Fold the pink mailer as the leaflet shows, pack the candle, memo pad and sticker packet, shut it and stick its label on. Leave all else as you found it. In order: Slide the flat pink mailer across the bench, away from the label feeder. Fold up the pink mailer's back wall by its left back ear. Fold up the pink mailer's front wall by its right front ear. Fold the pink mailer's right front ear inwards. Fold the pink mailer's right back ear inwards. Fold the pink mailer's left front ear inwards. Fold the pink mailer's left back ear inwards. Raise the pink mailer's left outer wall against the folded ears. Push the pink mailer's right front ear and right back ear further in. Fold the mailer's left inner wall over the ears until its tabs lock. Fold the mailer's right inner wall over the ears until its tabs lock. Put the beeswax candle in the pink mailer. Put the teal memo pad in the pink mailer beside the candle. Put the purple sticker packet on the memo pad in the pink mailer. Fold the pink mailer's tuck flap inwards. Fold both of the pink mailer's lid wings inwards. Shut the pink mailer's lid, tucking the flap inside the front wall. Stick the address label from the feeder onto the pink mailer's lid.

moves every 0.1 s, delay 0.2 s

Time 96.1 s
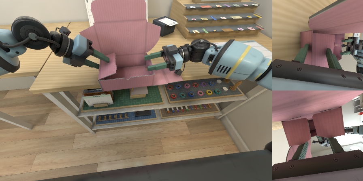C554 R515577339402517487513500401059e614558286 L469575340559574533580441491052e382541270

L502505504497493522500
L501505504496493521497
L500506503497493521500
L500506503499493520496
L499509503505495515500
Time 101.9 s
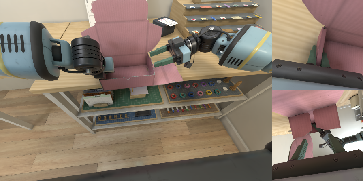C554 R522574341407535489512499401062e617548285 L466589343493580559599500511009e401528282

R510531502e501510499
R498530500500500500500
R483522498
R472512496
R468505496
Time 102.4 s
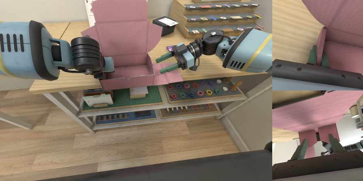C554 R529586342411544490511500401062e618549284 L466589343493580559599500511009e401528282

R468503496500500500540
R474502496500500500540
R481501497500500500540
R490501499500500500529
hold
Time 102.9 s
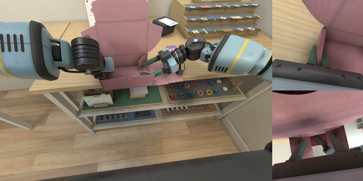C554 R513589340411544490512500401076e612551289 L466589343493580559599500511009e401528282

hold
R501500500500500500490
R511499502500500500490
R522497504500500500490e511495493
R527495505500501500490
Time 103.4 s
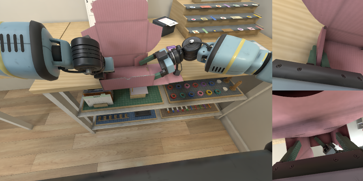C554 R511589339411544489512500401097e610552290 L466589343493580559599500511009e401528282

R527493504500500500480
R526492504
R525492504502499499489
R521495497512497496500
R518498490523494492500
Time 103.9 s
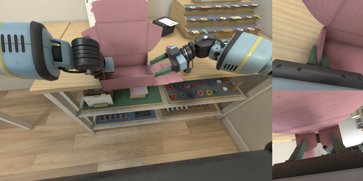C554 R524586341411544490511500401070e617550285 L466589343493580559599500511009e401528282

R517498486528493491500
R517498487529492491500e521486480
R516498487529492490500
R516498487529492490500
R516497487529492490500
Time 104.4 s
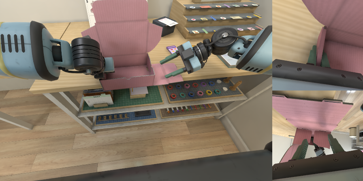C554 R534584336419558501524536410060e627544276 L466589343493580559599500511009e401528282

R516497488529493490500
R516496488528493491500
R516498487527493491500
R515506483523495493500
R513515479516498496500
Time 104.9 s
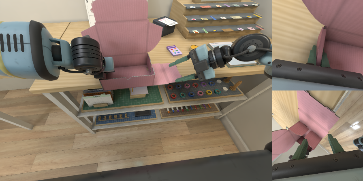C554 R543582328430566526546570445060e637541262 L466589343493580559599500511009e401528282

R510525477509502499500
R507534478504504501500
R503538486501504501500
R500538496500503500500e499505504
R498538501500502500500
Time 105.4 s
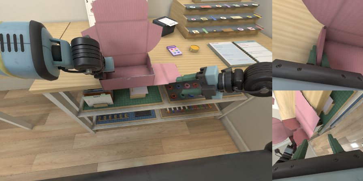C554 R549592316434562543552579467060e644545246 L466589343493580559599500511009e401528282

R499535503500502500500
R499523502
hold
hold
R501500501
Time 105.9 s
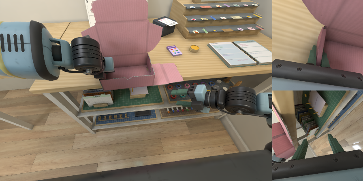C554 R548610316436561545550579465060e642549250 L466589343493580559599500511009e401528282

R501500503
R499501511
R498501519
R497499523
R497495522
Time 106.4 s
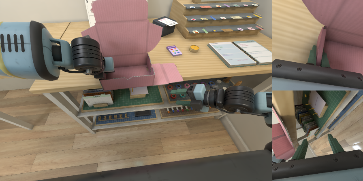C554 R548610318436562546550579464060e642549252 L466589343493580559599500511009e401528282

R498484514500500501500
R498474505501500502500
R496469503503501503500e503491495
R493468504504500505500e502491497
R489469505503499506500
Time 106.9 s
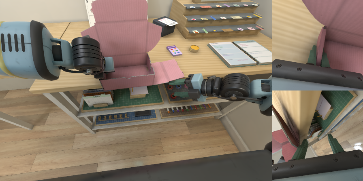C554 R547604326435561546549580465059e640547256 L466589343493580559599500512009e401528282

R485471504503497506500
R481472503503494505500
R480475504503491504500
R479479505502488503500 L501505500501501501500
R479483506501486503500
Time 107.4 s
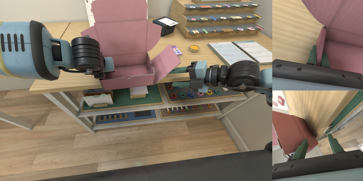C554 R540587328428551546543586472059e640544257 L466589343493580559599499512009e401528282

R479487506500484502500
R480491507500482501500
R481495508500482500500
R483497509500482500500
R486498510502483500500
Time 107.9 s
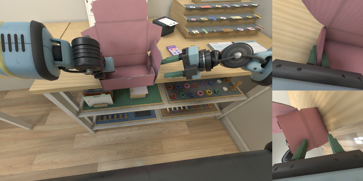C554 R529579332415547525545588486059e633545268 L466589343493580559599500512009e401528282

R488498512504484500500
R490498513506485500500
R490499514509487500500
R489500518514493497500
R487500522518499493496
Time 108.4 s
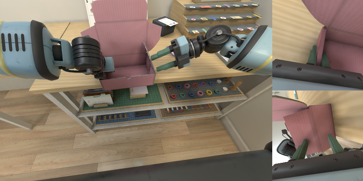C554 R522577338412547499546588507059e621551281 L466589343493581559599500513009e401528282

R487501519517503489500
R489504513512505485500
R492504507507507481500
R494505503505507479496e487466508
R496505503504508479500e482464509
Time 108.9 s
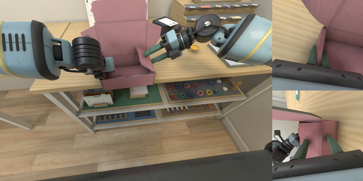C554 R517576346420559508558575530055e614546288 L466589343492581559599500513009e401528282

R496506502503508479500
R496506502503507479500
R497506502504507479500
R497506503504507479500
R498506503504508479497
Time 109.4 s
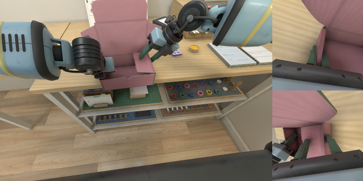C554 R515578348451584521586544524052e604529293 L466589343492580559599500513009e401528283

R499506503504508480500
R499507503505507482495
R500510503510505488500e478487502
R501513503515503495495
R503516503518501499500 L502504500
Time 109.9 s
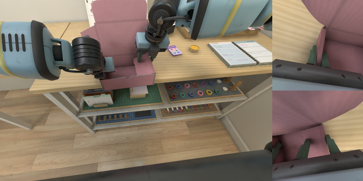C554 R514581349490595530599507514047e587518297 L466589343492581559599500513009e401528282

R505518503518500499500
R509517504515499493500
R512513504511499487500
R509507502505500490500
R504502501501500496500
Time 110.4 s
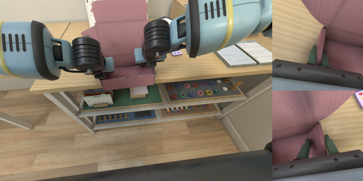C554 R517587350500582557599492511042e585516297 L466589343493581559599500512009e401528282

hold
hold
R503501502500500500460
R504501502500499500460
R505501502500500499464
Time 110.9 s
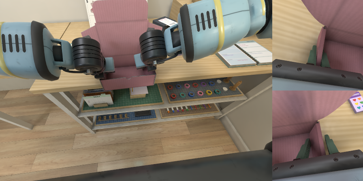C554 R519589350506579561598483512042e582515297 L467589343493580559599500512009e401528282

R504503502
hold
R501504501501501497500
R500504501500501500500
R498504501499501504500
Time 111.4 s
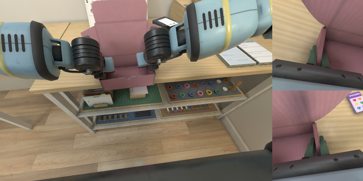C554 R520588351503579561598486514013e586515296 L466590343493581559599500512009e401528282

R497504500499502506500
R496503500499502505500
R496502500500500502500
hold
hold
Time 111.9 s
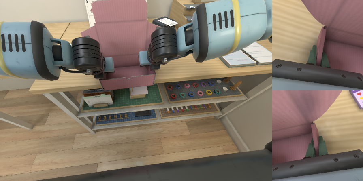C554 R519589351493580559599499512008e591518296 L466590343493581559599500512009e401528282

R497503500500499501509 L501505501501501500509
R497505500 L501506501
R497507499 L501507500
R497508499 L501509500
R497510499499499500509 L501510500
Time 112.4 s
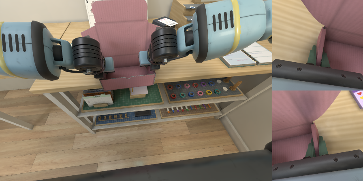C554 R519589351493580560599499512009e591518296 L466590343493581559599500512009e401528283

R497512499e497503502 L501512500
R497510500e497500501 L501513500502501501500
R497510500e497504502 L502514500
R497512500e500506502 L502516500
R497514500e499505502 L502517500502500501500
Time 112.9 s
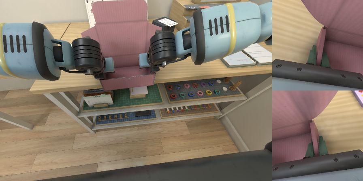C554 R519591351494580560599499512010e590519297 L466590344493580559599500512010e401529283

R497515500500499501500 L502518500
R497517500 L502519500
R497519500
R497521500
R497523501 L502518500
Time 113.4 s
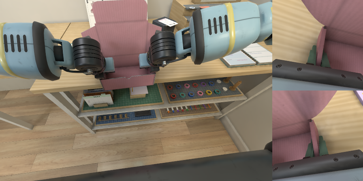C553 R519592351494581559599499512010e590519297 L466590344493581559599500512010e401529283

R500502503500500500500 L500502503500500500500
hold
hold
hold
hold
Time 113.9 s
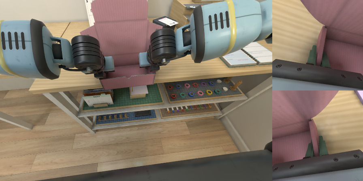C554 R519591351494582557599499512010e590518296 L466589343493581558599500513010e401528282

hold
R491502506500500500490 L491502507500501500490
R481501513500501500500 L481501515
R471500519501502500500 L472501522500502500500
R468501520501502500500 L468501525500502500500
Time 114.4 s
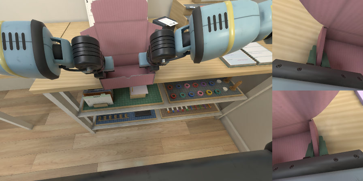C554 R518591352494582557599499511009e588519297 L465590345493581558599500512009e400529282

R472501518501502501500 L473502522501502500500
R479502513501501501525 L480503516501501500525
R488502508 L489503510
hold
hold
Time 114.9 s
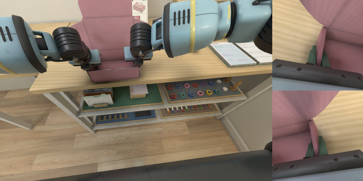C554 R504591361496582557600499508013e573522301 L451589356495581558600500509017e394530279

R500500500 L500501500
R501487496 L500488496
R501472491 L501472491
R502461488e505475492 L502460488
R502458486 L502458487
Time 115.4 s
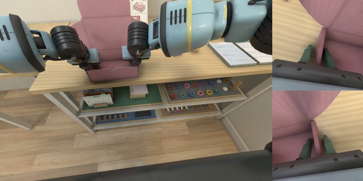C554 R503589361496582557600499508034e573521300 L450588355495581558600500509034e393529277

R502456486 L502456487e496475489
R502458487 L501458487
R501473491 L501473491
R500491497
L500501501
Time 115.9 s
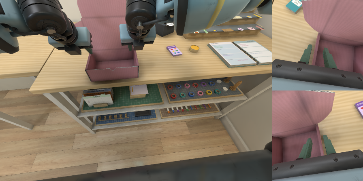C554 R504567354495581558600500508034e577508295 L451565349495581559600500509034e391518273

hold
R504500501500501500540 L498497498
R526501507500503500540 L485484489501500500500
R549502515499505500538 L472469479502500500500
R560502518498506500500 L468462474e471497469
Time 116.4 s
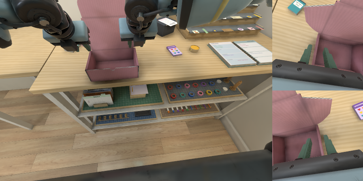C554 R505564353496581558600500508043e577507294 L451562347495581559600500509034e390517272

R561502518498506500500 L467462474502500501500e473504471
R561503518498506500500e541516491 L466464475502500501500e475509473
R561503518498507500500 L466463475502500500500e477511474
R562503518498507500500 L466462474e480507473
R561502517498507500500 L468466475501500501500e485505477
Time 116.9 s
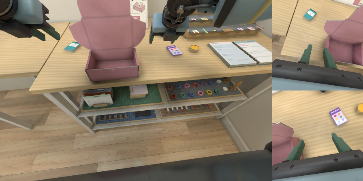C554 R536565361501583556600500497081e599512290 L434543335495578562600500509034e376517257

R561502517498507500500 L480479485501500501500e491504486
R560502518499506500500 L494494496
R561503519499506500500 L500500501
R561502518498506500500
R560502517498507500500
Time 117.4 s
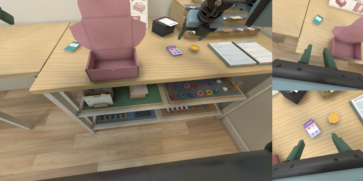C554 R570567370508585552599500485081e614518283 L421529325494577564600500509034e369520247

R556501516499506500500
R535501510499504500500
R511501503
hold
R499499500
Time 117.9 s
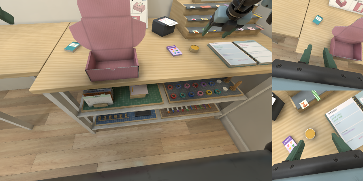C554 R599568377512587548597500474081e620523280 L421529325494577564600500509034e368520247

B501501500
B508505500
B519513501
B527519501
B529520501
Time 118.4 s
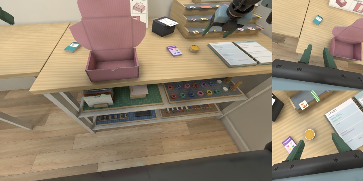C554 R599568378513587548597500474081e619523280 L420529325494577564600500509034e368520248

B522515501
hold
hold
hold
R500500500
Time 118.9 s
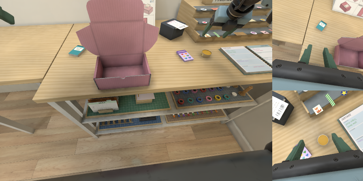C554 R599568377513587548597500474081e620522279 L421530325495577563600500509034e369519247

hold
hold
hold
hold
hold
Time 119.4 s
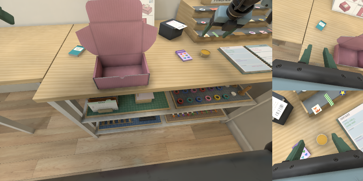C554 R599568377513587548597500474081e620523280 L421529325494577564600500509034e369520247

R500508500
R500517500
R500523500
R500525501
R500525501
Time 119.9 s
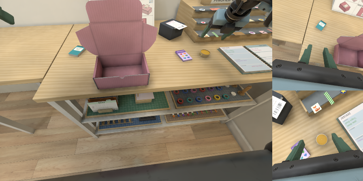C554 R599571378513587548597500474081e620524280 L421529325494577564600500509034e369520248

R500523500
R500515499
hold
R500500500
hold
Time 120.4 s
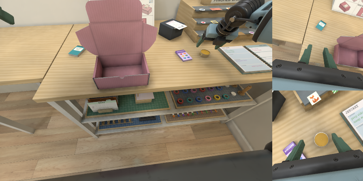C554 R599583378513587548597500474081e621529281 L421529325494577564600500509034e369520247

R500501499
R503509495
R505518492
R504519494
R502516498
R500512500
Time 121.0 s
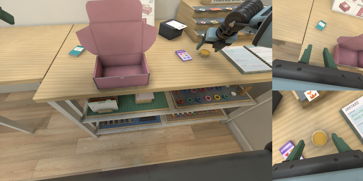C554 R600587376513587548597500474081e622530279 L421529325494577564600500509034e369520248

R500509500
R500504500
hold
hold
R500500500500500500497
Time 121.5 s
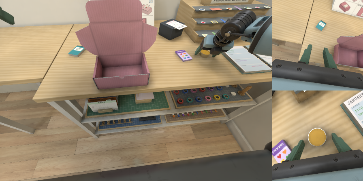C554 R601593375513587548597500474081e623533279 L421529325494577564600500509034e369520248

hold
R500500500500500500497
hold
R500500500500500500497
hold
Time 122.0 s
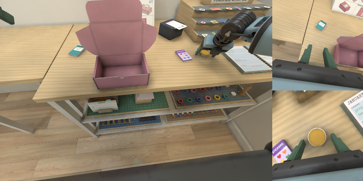C554 R601593375513587548597500474076e623533279 L421529325494577564600500509034e369520248

R500500500500500500497
hold
R500500500500500500497
hold
R500500500500500500497
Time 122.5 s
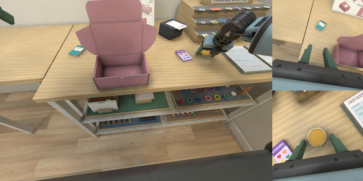C554 R601593375513587548597500474067e623533279 L421529325494577564600500509034e369520248

hold
R500500500500500500497
hold
R500500500500500500497
hold
